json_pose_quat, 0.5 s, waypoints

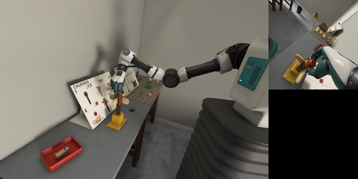R 591 -238 233, 1 0 -100, 17 98 0, 35, tips 15 22 124, 24 72 125, 6 72 125, -10 40 66, -22 39 60. Base. Camera 475 472 563, 3 -92 -38, -99 -8 11
{"arm": {"position": [0.591, -0.238, 0.233], "rotation": [0.004, 0.087, 0.996, 0.001], "gripper": 0.035, "thumb": [0.015, 0.022, 0.124], "index": [0.024, 0.072, 0.125], "middle": [0.006, 0.072, 0.125], "ring": [-0.010, 0.040, 0.066], "little": [-0.022, 0.039, 0.060]}, "base": [0.000, 0.000, 0.000]}

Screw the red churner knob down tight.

{"arm": {"position": [0.590, -0.238, 0.234], "rotation": [0.003, -0.056, 0.998, 0.002], "gripper": 0.025, "thumb": [0.015, 0.027, 0.124], "index": [0.024, 0.067, 0.125], "middle": [0.006, 0.065, 0.125], "ring": [-0.010, 0.040, 0.065], "little": [-0.021, 0.039, 0.059]}}
